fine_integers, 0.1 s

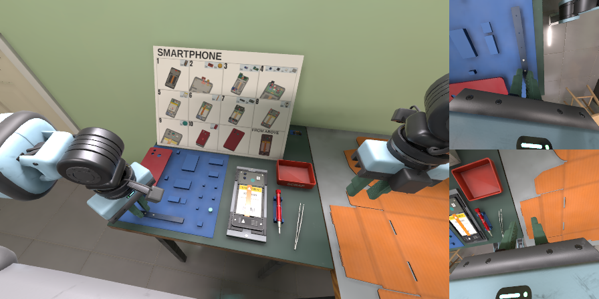R 436 -242 118, 0 0 -100, -1 -100 0, 30. L 362 240 20, 0 0 -100, -92 39 0, 9. Base. Head 9 49. Camera 222 12 443, 65 10 -75, 15 -99 0
43579,-24207,11777,-31399,227,-74,2990,36171,23968,2018,-17359,26182,-15,923,0,0,0,1520,8487

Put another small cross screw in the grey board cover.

43571,-24231,11790,-31399,228,-74,2990,36174,23974,2031,-17359,26180,-15,623,-6,2,0,1528,8481
